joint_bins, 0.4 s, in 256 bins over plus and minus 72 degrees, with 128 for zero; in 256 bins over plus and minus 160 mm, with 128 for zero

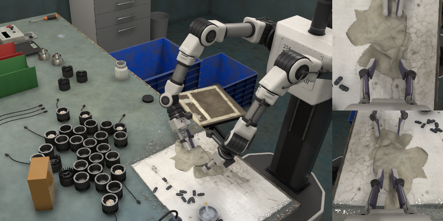R joints 107 2 82 66 -51 32, 599 -108 28, 0 72 -69, 100 1 0, 20. L joints 113 -15 81 56 -38 57, 606 34 32, 0 -44 -90, -100 0 0, 59. Torso joints 619. Camera 1404 721 1060, -50 -63 -59, -80 60 4

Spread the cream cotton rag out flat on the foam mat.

128 128 128 128 128 128 54 126 130 129 128 129 125 156 128
